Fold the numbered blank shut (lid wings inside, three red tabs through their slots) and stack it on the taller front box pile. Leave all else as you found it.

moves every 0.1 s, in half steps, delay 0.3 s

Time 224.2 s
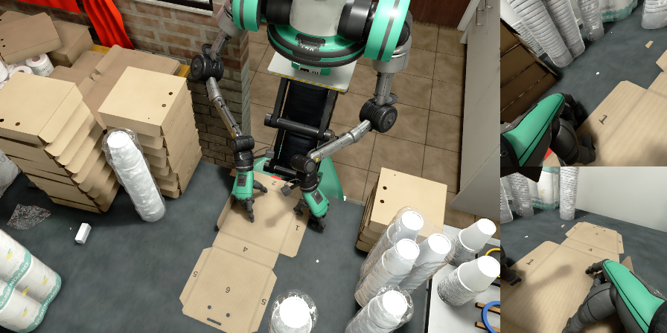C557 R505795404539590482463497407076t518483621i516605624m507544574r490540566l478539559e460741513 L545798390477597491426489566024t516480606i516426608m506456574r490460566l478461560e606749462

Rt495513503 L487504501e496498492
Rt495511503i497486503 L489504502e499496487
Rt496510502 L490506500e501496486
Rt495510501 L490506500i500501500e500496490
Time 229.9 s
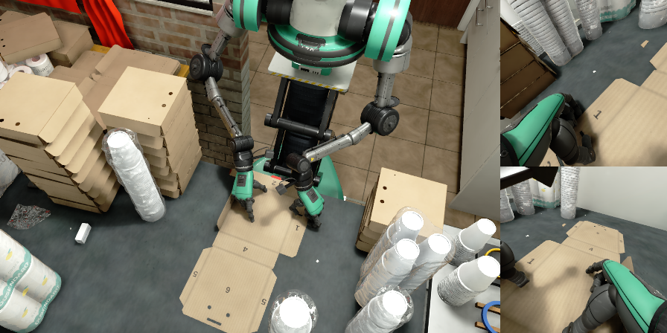C557 R505795404540590483464499407076t517483621i515605623m507544574r490540566l478539559e460741512 L542798391478597491425489566024t516480606i516426608m506456574r490460566l478461560e605748459

hold
Rt495511502 Li501510497
hold
Li502510497
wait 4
L487504501
L486504502
L485504504
hold
L482504504
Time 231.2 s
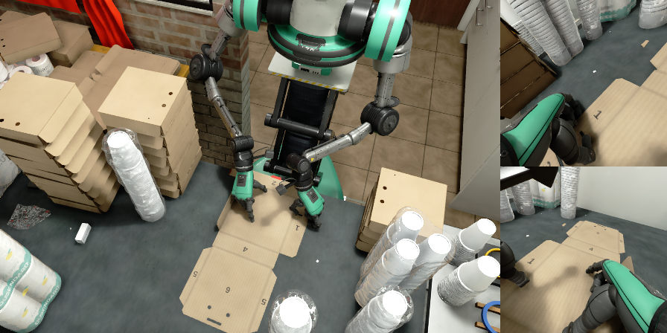C557 R505795404540590484464499407076t517483621i515606623m507544574r490540566l478539559e460741512 L542798391478597490425489565024t516480606i516426607m506456574r490460566l478461560e605748459

hold
L498502496500500500500
L500502497502502501500
L497502498502502501500
Li501507498
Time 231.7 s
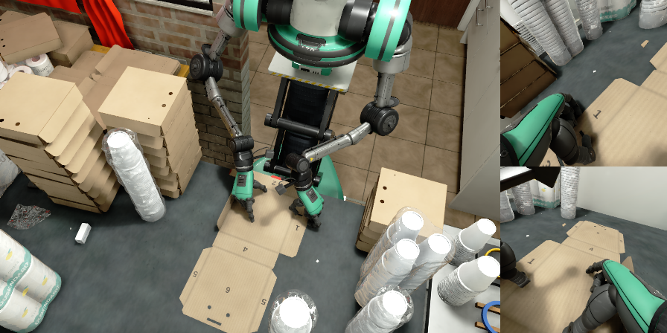C557 R505795404540590484464499407076t517483621i515606623m507544574r490540566l478539559e460741512 L542798391478597490425489565024t516480606i517426607m506456574r490460566l478461560e605748459

hold
hold
Rt494511502 Li500506498
Li500505498
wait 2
Li500504499
hold
Li500504499
Li500503498
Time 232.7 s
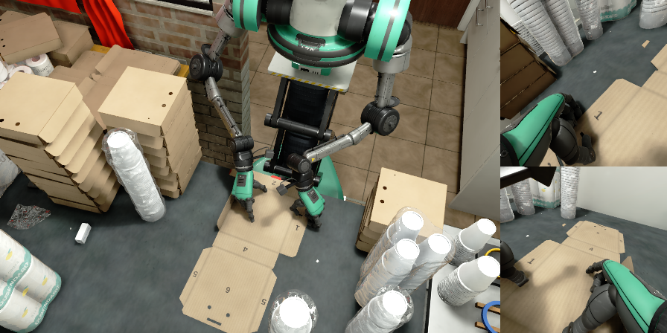C557 R505795404540590484464499407076t517483621i515606623m507544574r490540566l478539559e460741512 L543798391478597491425489566023t516480606i517428607m506456574r490460566l478461560e606748459

hold
hold
Li500503499
hold
hold
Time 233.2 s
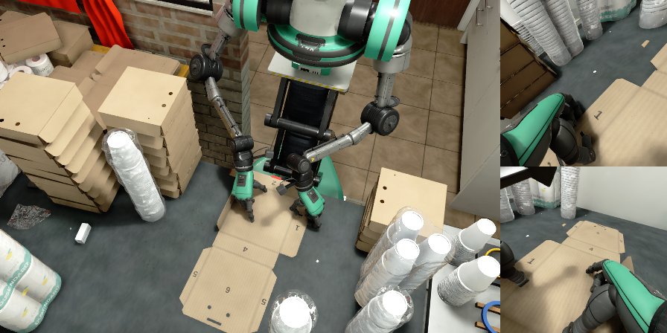C557 R505795404540590484464499407076t517483621i515606623m507544574r490540566l478539559e460741512 L542798391477597491425489566023t516480606i517427607m506456574r490460566l478461560e606748459

hold
Li500503500
hold
hold
Li500503499
hold
Li500502499
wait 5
